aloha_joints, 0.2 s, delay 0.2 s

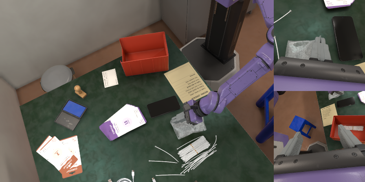R joints 127 53 78 115 127 62 -35, 416 -22 380, 2 77 -64, 95 -21 -22, 94. L joints 83 63 70 70 135 32 -71, 658 405 32, 62 -40 -67, -55 -84 0, 2. Torso joints 678. Camera 937 733 1068, -19 -47 -86, -80 59 -14
[1.445, 1.097, 1.224, 1.217, 2.361, 0.554, -1.233, 0.02, 2.221, 0.926, 1.361, 2.009, 2.217, 1.083, -0.603, 1.00, 0.678]

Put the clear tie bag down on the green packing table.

[1.469, 1.107, 1.212, 1.234, 2.342, 0.558, -1.209, 0.65, 2.221, 0.926, 1.361, 2.009, 2.217, 1.083, -0.603, 1.00, 0.678]
